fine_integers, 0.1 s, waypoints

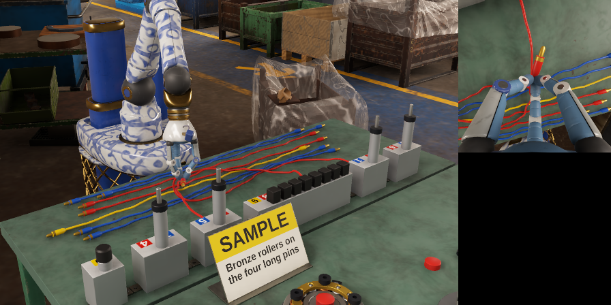R 520 -133 113, 22 -14 -97, -72 -69 -7, 0, tips 0 -10 147, 5 3 147, -4 4 144. Base. Camera 1652 -839 764, -73 56 -40, 61 79 -1
51990,-13343,11348,28286,-12110,4053,0,0,-1041,14709,480,313,14730,-421,415,14425,0,0,0

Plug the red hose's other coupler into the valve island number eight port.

52124,-7037,11229,29927,-9171,4170,6313,0,3152,10817,-3914,-2274,8338,3680,-2076,8932,-2,-12,-1
